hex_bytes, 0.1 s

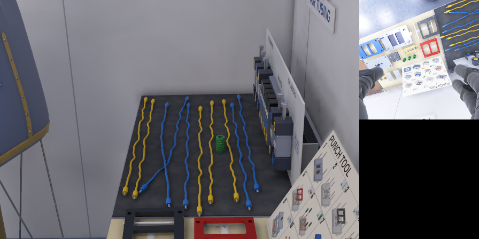R -73 168 1074, 15 99 -8, 42 1 91, 128, tips 0 -76 177, 15 74 178, -15 74 178. Base. Camera 821, -1 40 92, 100 3 0

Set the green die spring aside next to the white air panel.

7A982B8B78007138044358008227FB8007C77FB8007C77FB800800800
